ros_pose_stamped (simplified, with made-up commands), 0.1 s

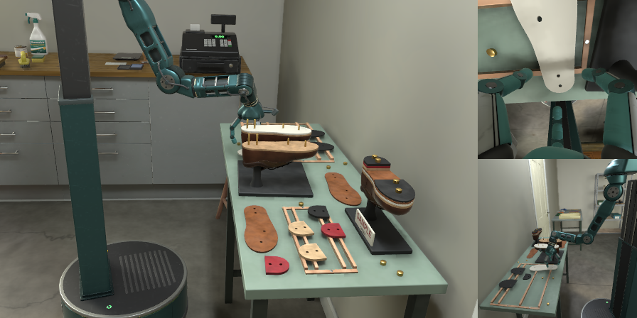R 488 -139 64, -3 0 -100, -74 -67 2, 91, tips 0 -54 152, 46 27 153, -47 27 153. Base. Camera -99 -1633 657, 32 87 -39, 94 -33 3
pose: {position: {x: 0.4876, y: -0.1394, z: 0.0641}, orientation: {x: 0.914, y: -0.405, z: -0.012, w: 0.004}}
gripper: {position: 0.0908}
thumb: {thumb_x: 0.0000, thumb_y: -0.0540, thumb_z: 0.1522}
index: {index_x: 0.0462, index_y: 0.0266, index_z: 0.1525}
middle: {middle_x: -0.0466, middle_y: 0.0269, middle_z: 0.1526}
base: {forward: 0.0000, left: 0.0000, turn_left: 0.000}

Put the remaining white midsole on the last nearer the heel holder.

pose: {position: {x: 0.4863, y: -0.1395, z: 0.0635}, orientation: {x: 0.911, y: -0.411, z: -0.013, w: 0.003}}
gripper: {position: 0.0907}
thumb: {thumb_x: 0.0000, thumb_y: -0.0539, thumb_z: 0.1522}
index: {index_x: 0.0467, index_y: 0.0264, index_z: 0.1525}
middle: {middle_x: -0.0469, middle_y: 0.0272, middle_z: 0.1527}
